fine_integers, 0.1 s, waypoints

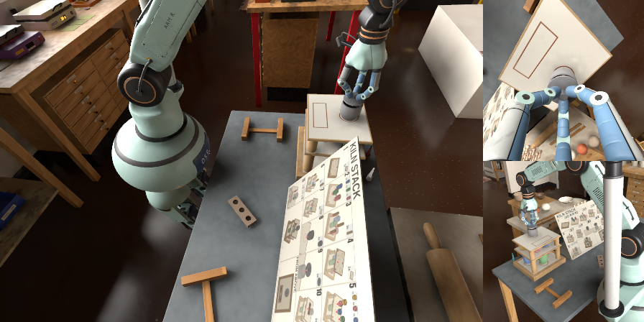R 559 87 274, 1 1 -100, 98 18 1, 10, tips 0 -13 146, 11 6 146, -12 7 146. Base. Camera 387 -547 705, -18 62 -76, 98 18 -9
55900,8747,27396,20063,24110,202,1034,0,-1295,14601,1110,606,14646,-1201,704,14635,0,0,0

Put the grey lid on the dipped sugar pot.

55705,8827,27351,20034,24071,258,0,0,-486,14182,-37,-66,14001,-23,166,14034,4,-11,-2
